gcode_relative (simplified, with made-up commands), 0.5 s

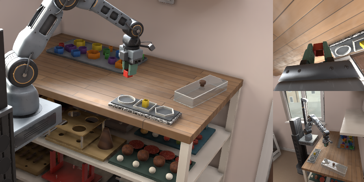R 467 -240 96, 0 0 -100, -35 -94 0, 28. Base. Camera -1087 -1094 827, 80 42 -42, 49 -87 7

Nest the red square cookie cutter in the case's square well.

G91 G1 X-74.1 Y-95.8 Z-0.1 A0.1 B-0.1 C13.7 S22.0
